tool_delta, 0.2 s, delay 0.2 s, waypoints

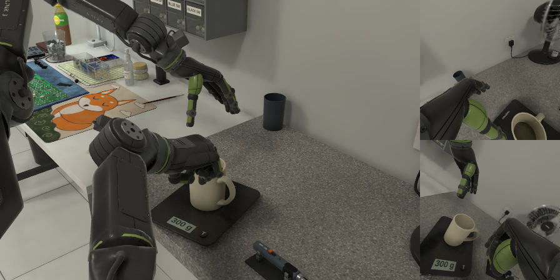R -18 469 688, 24 93 26, 73 -35 58, 0, tips 21 45 81, 17 50 125, 6 43 74, -10 41 66, -22 39 60. L 6 434 893, 20 93 -31, -83 0 -56, 96, tips 15 13 123, 21 -106 124, 4 -107 126, -13 -107 122, -28 -105 102. Camera 623, 0 49 87, 100 0 0

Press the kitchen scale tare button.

R498479570500500500500t500499500i500498499m500500500r500500500l500500500 L500500500500500500500t500500500i500500500m500500500r500499500l500500500
